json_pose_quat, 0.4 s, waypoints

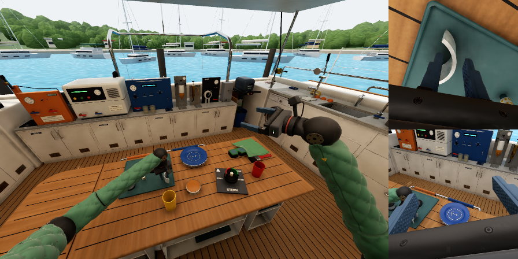R 630 -239 568, 76 63 -16, 65 -72 25, 110. L 734 207 50, 1 0 -100, -48 88 0, 30. Camera 151 -1 812, 84 0 -54, 0 -100 0
{"right": {"position": [0.630, -0.239, 0.568], "rotation": [0.139, -0.676, -0.349, -0.634], "gripper": 0.110}, "left": {"position": [0.734, 0.207, 0.050], "rotation": [0.002, -0.249, 0.968, -0.001], "gripper": 0.030}}

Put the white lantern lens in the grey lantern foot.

{"right": {"rotation": [0.138, -0.676, -0.349, -0.634]}, "left": {"gripper": 0.000}}
